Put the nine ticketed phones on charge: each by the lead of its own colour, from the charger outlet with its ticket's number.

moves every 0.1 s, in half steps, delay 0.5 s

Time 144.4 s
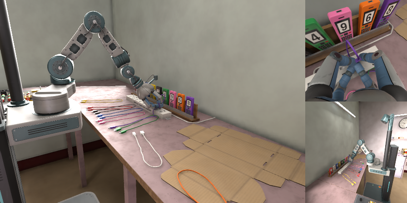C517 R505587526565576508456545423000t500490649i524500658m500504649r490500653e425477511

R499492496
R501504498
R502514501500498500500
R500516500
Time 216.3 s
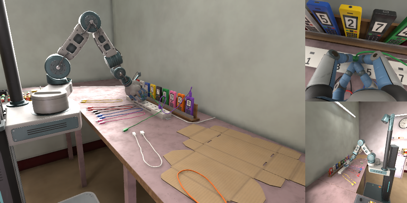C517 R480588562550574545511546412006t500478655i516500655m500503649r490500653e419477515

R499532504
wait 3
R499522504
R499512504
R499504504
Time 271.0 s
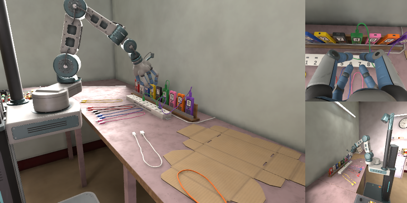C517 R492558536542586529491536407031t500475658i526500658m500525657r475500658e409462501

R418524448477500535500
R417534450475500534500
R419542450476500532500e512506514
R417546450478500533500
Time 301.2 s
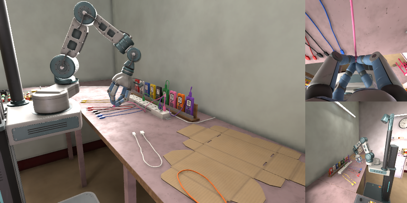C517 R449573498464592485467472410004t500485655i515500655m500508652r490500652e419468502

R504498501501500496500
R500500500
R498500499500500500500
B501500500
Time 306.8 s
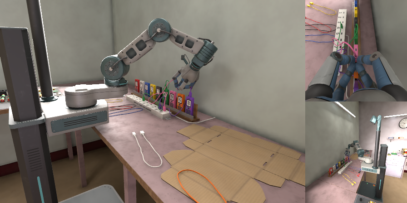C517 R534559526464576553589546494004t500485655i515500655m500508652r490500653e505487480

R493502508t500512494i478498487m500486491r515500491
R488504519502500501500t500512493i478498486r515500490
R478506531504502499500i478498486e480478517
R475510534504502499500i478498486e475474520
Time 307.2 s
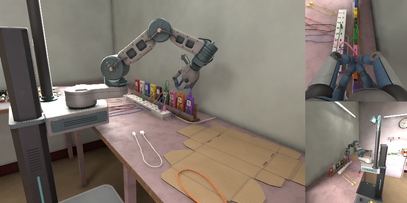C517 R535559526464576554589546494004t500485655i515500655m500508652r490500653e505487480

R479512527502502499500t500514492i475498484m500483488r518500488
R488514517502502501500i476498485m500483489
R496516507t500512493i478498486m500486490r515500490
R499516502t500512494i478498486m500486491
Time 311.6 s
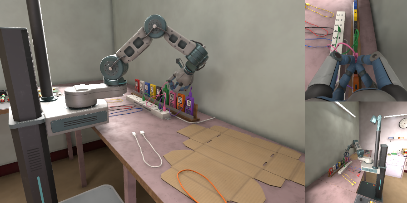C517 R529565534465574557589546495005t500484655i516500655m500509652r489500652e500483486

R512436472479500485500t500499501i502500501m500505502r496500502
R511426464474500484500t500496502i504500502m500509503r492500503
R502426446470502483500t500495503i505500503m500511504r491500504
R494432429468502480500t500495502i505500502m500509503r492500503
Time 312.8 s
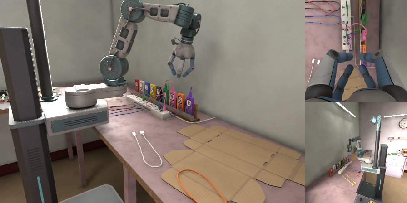C517 R531536507489597522597515480030t500475657i525500657m500524657r476500657e476466488

hold
hold
hold
hold
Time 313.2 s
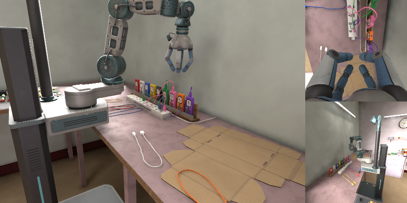C517 R528529495497600508598504478031t500475657i525500657m500525657r475500657e461463496

B496500500
B484500500
B468500500
R495496496501500498500 B456500500
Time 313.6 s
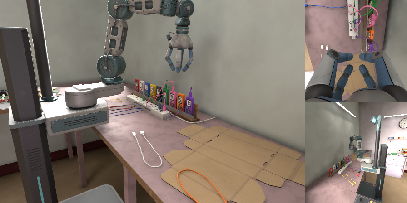C517 R528529495497600507598504479031t500475657i525500657m500525657r475500657e460463496

B450500500
R500500500 B451500500
B458500500
B471500500
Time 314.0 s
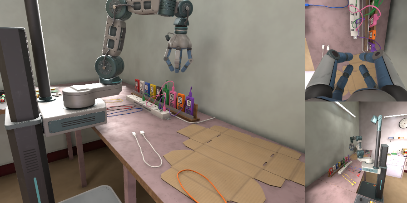C517 R525529492497600507598505479031t500475657i525500657m500525657r475500657e458463495

B487500500
hold
hold
hold
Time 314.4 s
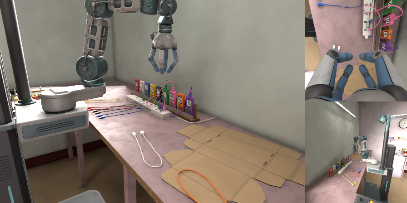C517 R506528480498600507598504479031t500475657i525500657m500525657r475500657e441463483

hold
hold
R505502485498500499500
R509502463496500499500
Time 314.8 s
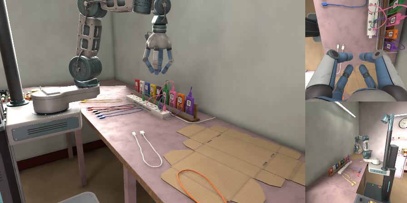C517 R503529477498600507598504479031t500475657i525500657m500525657r475500657e434463479

R519502437495502496500
R527504412491502495500
R531504397489504495500
R530504392488504492500
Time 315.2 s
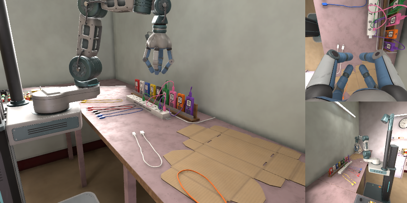C517 R503529477498600507598504479031t500475657i525500657m500525657r475500657e434463479

R532504388488502492500
R532506388487502494500
R533506391487504494500
R533506391487504494500
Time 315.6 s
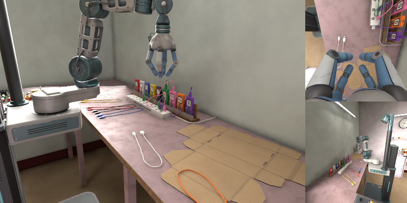C517 R507530462500600503597500477031t500475657i525500657m500525657r475500657e436464478

R532506388487502494500
R533508389487502494500
R532512393487502494500
R532518395488504492500
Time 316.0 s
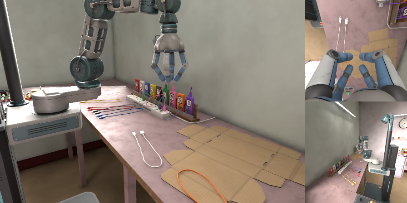C517 R514531438505600495597494476031t500475657i525500657m500525657r475500657e443465471

R531534399488504492500
R529548402489502495500
R528556406489502495500
R528560408490502493500
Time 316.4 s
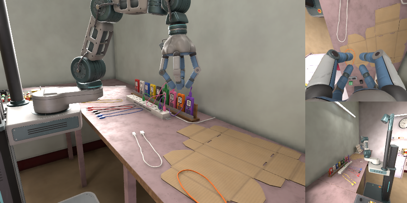C517 R521532414509599487596488474031t500475657i525500657m500525657r475500657e453468461

R527562410490502493500
R527564410489502495500e532542449
R528564408491502495500e533550445
R528564408492502493500
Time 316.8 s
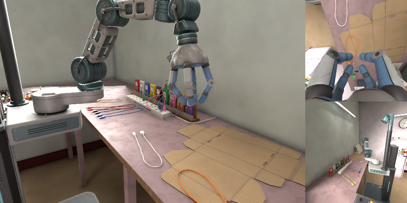C517 R527540393512597479595483474031t500475657i525500657m500525657r475500657e460473449

R528564408490502493500
R530564409489502495500
R529564411489502495500
R527564410490502493500
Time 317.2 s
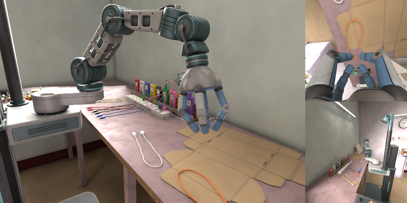C517 R533553373514595472594478473031t500475657i525500657m500525657r475500657e467480438

R527560412490502493500
R527556418491502495500
R522544440493500496500
R514528460495500496500
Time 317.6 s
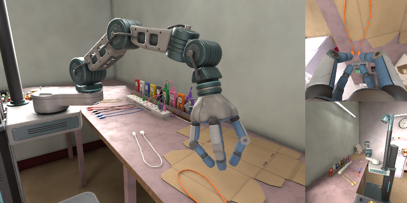C517 R539567353517592465593473474031t500475657i525500657m500525657r475500657e474492425

R509512484
R504504495499500498500
hold
hold
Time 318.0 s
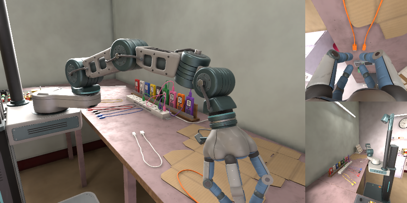C517 R544579335519589459591469474031t500475657i525500657m500525657r475500657e479507411

hold
hold
R500504500494500498500
R499510502487500494500
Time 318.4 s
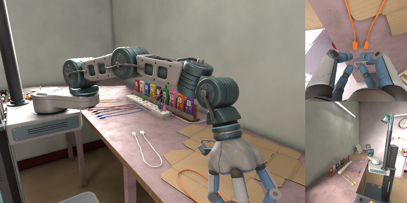C517 R545582331520588458591467474031t500475657i525500657m500525657r475500657e480513406

R498518508478500489500
R493524508471502485500
R493528508465502483500e495504559
R492530506467502486500
R494530507474500488500
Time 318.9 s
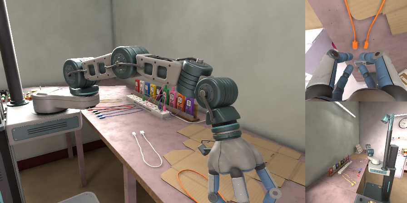C517 R545582331521588456591466475031t500475657i525500657m500525657r475500657e480512407

R495526503481500492500
R498524501
R501520502
R501516502
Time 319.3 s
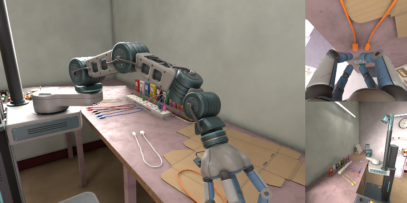C517 R545586332529575440586453482031t500475657i525500657m500525657r475500657e479510417

R500510500
hold
hold
Rt500503501i497500501m500496500r505500500
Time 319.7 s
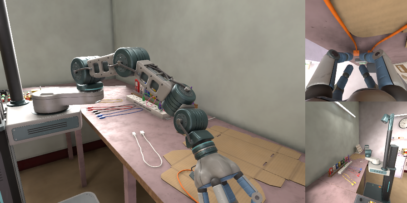C517 R544592332532564431584446489031t500475657i525500657m500525657r475500657e479514422

hold
Rt500499500i501500500m500496500
Ri503500500m500496500r504500500
Rt500503499i496500499m500497499r503500499
Rt500504499i495500499m500497498r503500498
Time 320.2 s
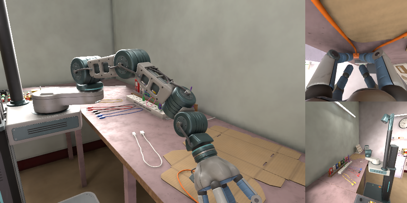C517 R544593332533564430583446489030t500476657i524500657m500525657r475500657e479516422

hold
hold
R500500500
R500494500
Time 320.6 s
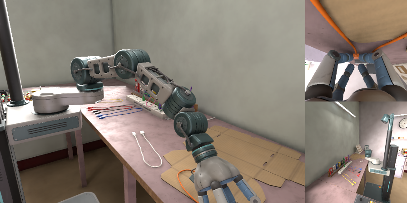C517 R544593332533564431583446489024t500477657i523500657m500520657r480500657e479516422

R503486503
R509478505
R524482511
R535492517
R535502517
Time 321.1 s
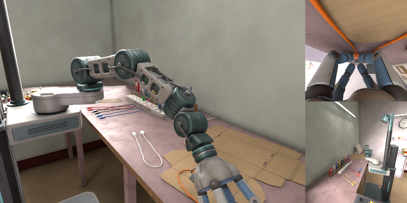C517 R544593332533564431583446489020t500478657i522500657m500518655r483500655e479516422

R528506512
R514512508
R507516504499498498500
R502514501
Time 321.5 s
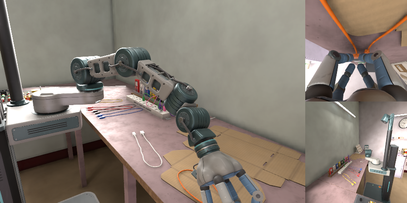C517 R546590334533564431584446489020t500478657i522500657m500518655r483500655e480514423

R500516500
R499514502501500502500
hold
hold
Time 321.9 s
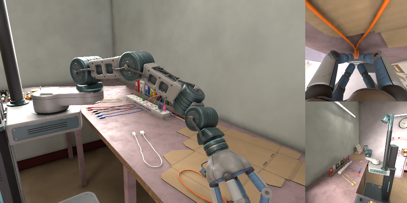C517 R552591337532565431584446489020t500478657i522500657m500518655r483500655e483518424

Rt500502500i497500499
Rt500501500i499500500
Rt500499500i501500500m500501500r499500500
Rt500498500i502500500m500502500r498500500
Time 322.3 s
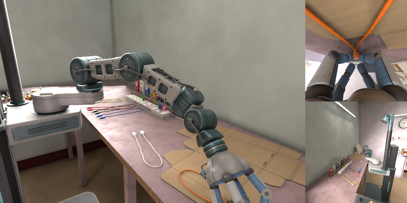C517 R552592336533563430583445490020t500479657i521500657m500518655r483500655e483518424

R500510500
hold
Ri501500500m500501500r499500500
hold
Rt500499500
hold
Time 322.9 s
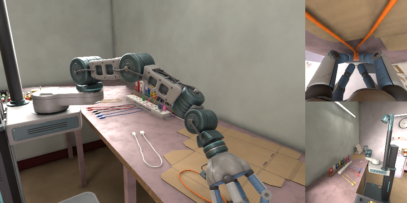C517 R552593337533564431583446490022t500477657i523500657m500518655r482500655e483519424

Ri501500500
Rt500498501i502500501m500500502r500500502
hold
Rm500499502r501500502
Rt500501500i498500500m500499500r501500500
Rt500505498i491500496m500493496r507500496
Rt500509496i485500493m500487493r513500493
Rt500510495i484500492m500486492r515500492
Rt500505498i491500496m500495498r505500498
Rt500502499i496500498m500503501r497500501
Rm500504502
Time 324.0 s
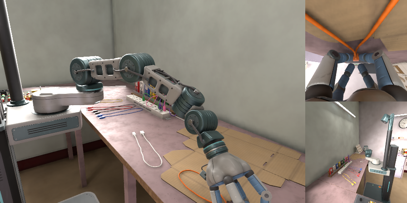C517 R552593337533564431583446490024t500477657i523500657m500520657r481500657e483519424

hold
Rt500504499i492500497m500499500r501500500
Rt500509496i485500493m500491495r509500495
Rt500512494i480500490m500486492r514500492
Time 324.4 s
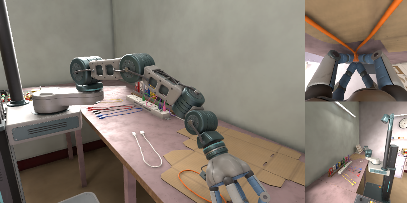C517 R552594337533564431584446490013t500479656i521500656m500511652r490500653e483519424

Rt500513494e502490494
Rt500513494i480500489m500488493e503482490
Ri480500490r511500494e505474485
Re505474483
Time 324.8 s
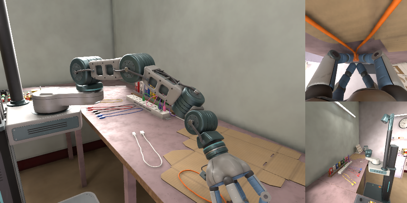C517 R552594337533564431584446490016t500478656i521500656m500514654r487500654e483519424

R498498499502500501500
R500490500504500501500
R499482502506500502500
R498472506506500502500
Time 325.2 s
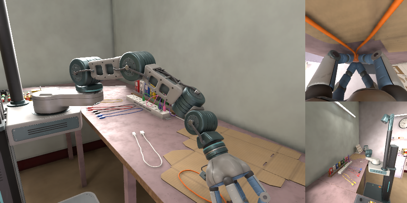C517 R552594337533564431584446490012t500479656i520500656m500510652r491500652e484517423

R494462513507502504500
R492448527509502505500
R486440540509504505500
R480432552509504505500t500516492i475500486m500484490r515500490
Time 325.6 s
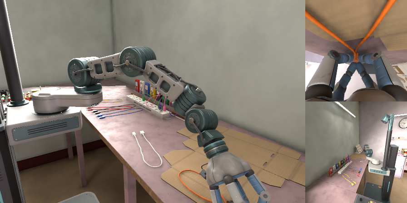C517 R552592337533565432584447489012t500479656i520500656m500510652r491500652e484513420

R476428566507504504500t500519490i471499482m500480487r519500487
R473426575506506502500t500522488i467499478m500476483r523500483
R469428583504508501500t500525486i464499474m500473479r526500479
R468428584503508503500t500527483i460499469m500470475r530500475
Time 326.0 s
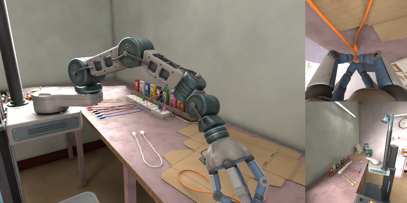C517 R551583341530570435585449485012t500479656i520500656m500510652r491500652e483506422

R470428585503508503500t500528482i459499467m500468473r531500473
R469428583503508503500
R468428584503508503500
R468432586506508502500
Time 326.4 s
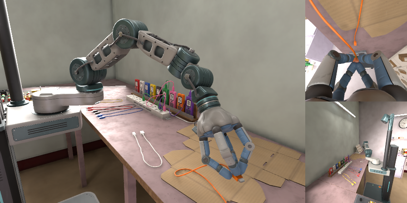C517 R545568355527573438585451480010t500480655i519500656m500509652r492500652e478492433

R467438588508512502500
R465446590511514505500
R462456593515518507500
R459464594517522505500
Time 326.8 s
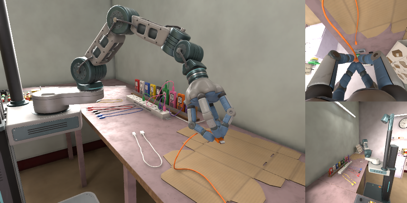C517 R539553373523575438585453475009t500480655i519500656m500509652r492500651e470480447

R458472598522524504500
R455480599525526506500
R453486601526528504500
R453488601527530502500
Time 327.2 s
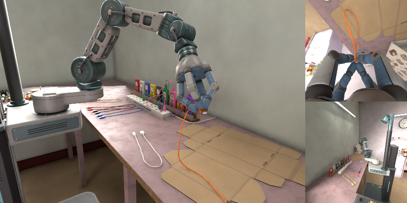C517 R531541392516579441583457465009t500480655i519500656m500509652r492500651e462473460

R452488603529530502500
R450488602529530500500
R450488602528528498500
R448488603528528498500
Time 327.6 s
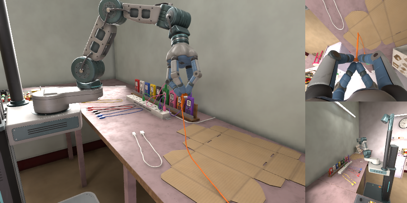C517 R521535412505588453576466445009t500480655i519500656m500509652r492500651e457470468

R450492604526528495500
R452496603526528495500
R450498602525526495500
R454500599523524492500
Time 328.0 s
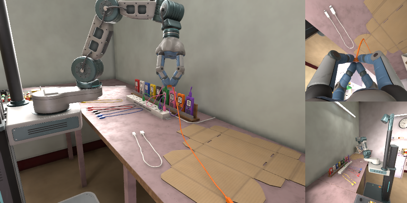C517 R511533434497596471562479425009t500480655i519500656m500509652r492500651e452468474

R454502597521524492500
R453502601519524491500
R456506606520522489500i458499466m500469473
R457510608520522489500
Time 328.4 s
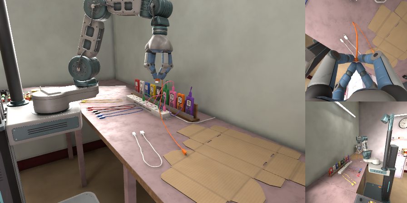C517 R500531457497599489545492411009t500480655i519500656m500509652r492500651e438465482

R456510606520522489500
R458512606520522489500
R458512606521522487500
R457510608519522487500
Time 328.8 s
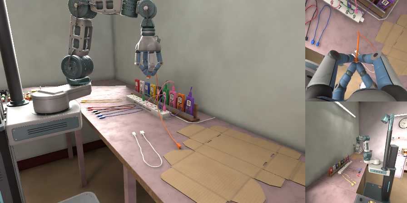C517 R491532478502600503529502404009t500480655i519500656m500509652r492500651e421463489

R458510606517522486500
R459514602515520486500
R466522592515520484500
R476534579515518484500
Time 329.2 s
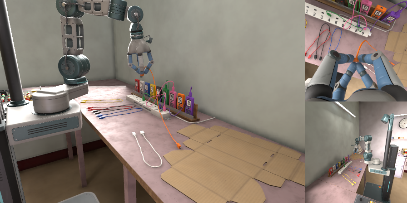C517 R482534501512598515514513402009t500480655i519500656m500509652r492500651e406461494

R490550562513514483500
R503566545513512483500
R513580527513510483500
R524594511512508483500
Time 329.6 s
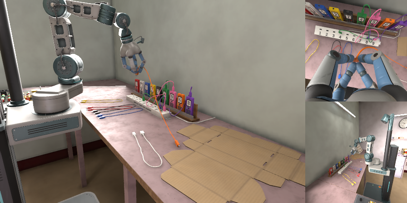C517 R473537523524594523500524403009t500480655i519500656m500509652r492500651e390461497

R531600501512506483500e565508522
R532596497511504484500e575518521
R525586493508504486500e579526514
R525570493506504487500e567526512
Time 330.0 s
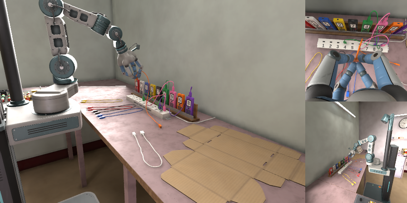C517 R472549536538588529493534406009t500480655i519500656m500509652r492500651e385461496

R521554494505504491500e555524506
R512536495504502493500e539520503
R509522497t500525484i460499468m500470475r529500475e523514501
R505510497t500521489i466499476m500477483r523500483
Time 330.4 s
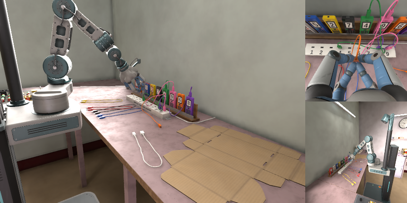C517 R477568537548581534493543410009t500480655i519500656m500509652r492500651e397463500

Rt500518490i469499479m500480485r520500485
Ri469499479
Ri469499479m500479485
Ri469499479
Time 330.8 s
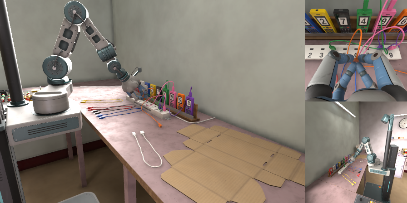C517 R481579536554576536494546411009t500480655i519500656m500509652r492500651e409468501

R503502503t500522488i465499475m500475481r524500482
R509506511498500499500t500522487i464499474r524500481
R517510520498500501500i464499474m500474480
R527516529495500503500i464499474
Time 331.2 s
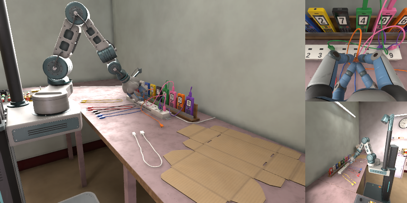C517 R482579536554576536494546411010t500480655i519500656m500509652r492500652e410469501

R533518531495500503500i464499474
R531518528i464499474
R526516518498500501500i464498474
R522512509i464498474
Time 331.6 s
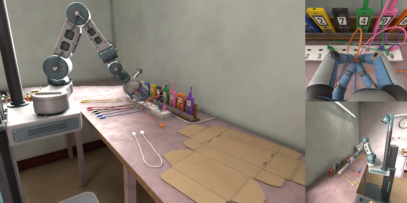C517 R483580538554576536494545411010t500480655i519500656m500509652r492500651e411469502

R516510503t500524486i464500475r525500481
R511508497
R505510497
R502516499t500525485i462500472m500472478r527500478
